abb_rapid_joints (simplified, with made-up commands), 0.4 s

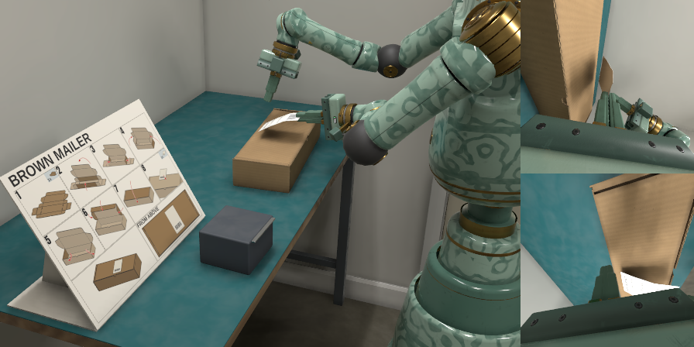R joints 50 16 -19 76 77 -118 -35, 607 -205 149, 24 26 -94, -97 -2 -26, 0. L joints 49 0 -94 86 -9 -94 31, 487 -115 136, 96 -20 -18, 17 -5 98, 0. Torso joints 351. Base. Camera 125 1339 688, 28 -86 -43, -95 -31 1
T_ROB_R: MoveAbsJ [50.0,15.9,-19.4,76.2,77.3,-117.8,-35.0], v10, fine, tool0;
T_ROB_R: g_MoveTo 0.0;
T_ROB_L: MoveAbsJ [49.4,-0.2,-94.4,86.5,-9.3,-93.7,31.1], v10, fine, tool0;
T_ROB_L: g_MoveTo 0.3;
Set_torso [351.4];
Set_base [0.0,0.0,0.0];

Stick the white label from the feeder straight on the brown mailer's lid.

T_ROB_R: MoveAbsJ [50.3,14.8,-20.4,75.9,76.5,-117.0,-35.8], v40, fine, tool0;
T_ROB_R: g_MoveTo 0.2;
T_ROB_L: MoveAbsJ [49.7,-2.2,-94.3,83.7,-9.5,-92.5,31.0], v40, fine, tool0;
T_ROB_L: g_MoveTo 0.0;
